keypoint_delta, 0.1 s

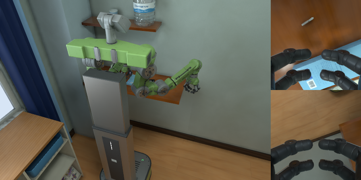R 407 1014 1269, 0 100 0, -76 0 65, 8, tips 18 -12 130, 18 12 130, -18 12 131, -18 -11 131. L -137 1127 1676, 1 100 6, 72 -5 70, 14, tips 18 15 131, 18 -15 131, -18 -15 131, -18 15 131. Base. Camera 2093, -3 61 79, 100 4 0

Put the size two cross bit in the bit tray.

R500500500497500503504500497t500501500i500500500m500500500r500500500 L462505507503503478489500499t500500500i500500500m500500500r500500500 B500500500
